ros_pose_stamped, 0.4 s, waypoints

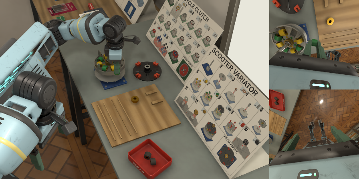R 365 -20 1204, 0 0 -100, 0 -100 0, 110. L 304 559 976, 1 0 -100, 33 -95 0, 18. Base. Camera 750 -456 1946, -24 67 -70, 94 34 0
right_pose: {position: {x: 0.3645, y: -0.0200, z: 1.2036}, orientation: {x: -1.000, y: 0.000, z: -0.001, w: 0.001}}
right_gripper: {position: 0.1100}
left_pose: {position: {x: 0.3044, y: 0.5588, z: 0.9763}, orientation: {x: -0.986, y: -0.165, z: -0.006, w: 0.001}}
left_gripper: {position: 0.0176}
base: {forward: 0.0000, left: 0.0000, turn_left: 0.000}

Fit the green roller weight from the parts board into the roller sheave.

left_pose: {position: {x: 0.2828, y: 0.6229, z: 1.0009}, orientation: {x: -1.000, y: -0.023, z: -0.003, w: 0.001}}
left_gripper: {position: 0.0000}
base: {forward: 0.0001, left: 0.0000, turn_left: 0.000}
